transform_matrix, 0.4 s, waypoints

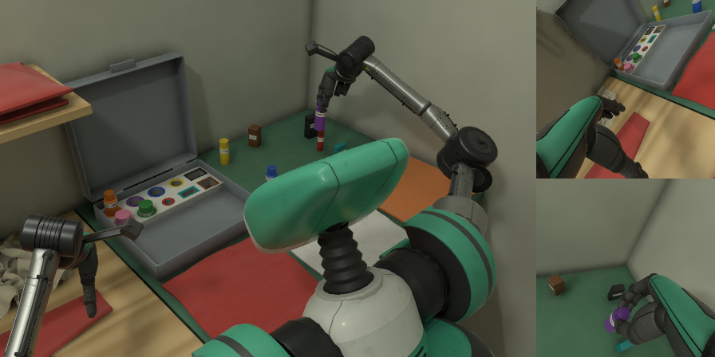R 685 -466 159, 18 19 -97, 73 -68 1, 15, tips 15 30 124, 23 60 125, 7 61 125, -10 43 56, -22 42 51. L 490 273 132, -1 0 -100, -92 40 1, 96, tips 15 12 123, 21 -106 124, 4 -106 125, -13 -107 122, -28 -104 102. Base. Camera -194 457 789, 63 -53 -56, -64 -77 0
right matrix: 0.660 0.729 0.182 0.685 0.704 -0.685 0.186 -0.466 0.260 0.005 -0.966 0.159; gripper: 0.015; thumb: 0.015 0.030 0.124; index: 0.023 0.060 0.125; middle: 0.007 0.061 0.125; ring: -0.010 0.043 0.056; little: -0.022 0.042 0.051
left matrix: -0.402 -0.916 -0.007 0.490 -0.916 0.402 0.002 0.273 0.001 0.007 -1.000 0.132; gripper: 0.096; thumb: 0.015 0.012 0.123; index: 0.021 -0.106 0.124; middle: 0.004 -0.106 0.125; ring: -0.013 -0.107 0.122; little: -0.028 -0.104 0.102
base: 0.000 0.000 0.000

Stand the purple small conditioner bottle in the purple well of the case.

right matrix: 0.478 0.869 0.126 0.710 0.839 -0.494 0.229 -0.315 0.261 -0.003 -0.965 0.148; gripper: 0.001; thumb: 0.015 0.040 0.121; index: 0.022 0.056 0.123; middle: 0.006 0.056 0.123; little: -0.021 0.041 0.052
left matrix: -0.402 -0.916 -0.008 0.491 -0.916 0.402 0.001 0.273 0.002 0.008 -1.000 0.131
